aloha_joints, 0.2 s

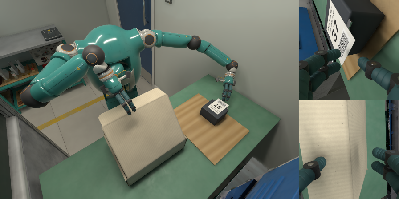R joints 96 49 -42 109 81 -98 67, 493 -51 330, 37 25 -89, 90 13 41, 70, tips 0 -44 146, 12 43 147, -12 43 146. L joints 33 81 -37 47 -18 68 79, 506 571 91, 62 -61 -50, -35 35 -87, 25, tips 0 22 145, 12 -21 147, -12 -21 147. Torso joints 457. Base. Camera 886 -110 808, -61 25 -75, 41 91 -3
[0.583, 1.418, -0.646, 0.824, -0.311, 1.179, 1.379, 0.20, 0.000, 0.022, 0.145, 0.012, -0.021, 0.147, -0.012, -0.021, 0.147, 1.680, 0.858, -0.733, 1.903, 1.420, -1.717, 1.168, 0.55, 0.000, -0.044, 0.146, 0.012, 0.043, 0.147, -0.012, 0.043, 0.146, 0.457, 0.000, 0.000, 0.000]

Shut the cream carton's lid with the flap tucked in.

[0.576, 1.419, -0.645, 0.866, -0.310, 1.133, 1.390, 0.20, 0.000, 0.022, 0.145, 0.012, -0.020, 0.146, -0.012, -0.021, 0.147, 1.642, 0.860, -0.746, 1.931, 1.390, -1.693, 1.175, 0.56, 0.000, -0.044, 0.146, 0.012, 0.043, 0.147, -0.012, 0.043, 0.146, 0.457, 0.000, 0.000, 0.000]
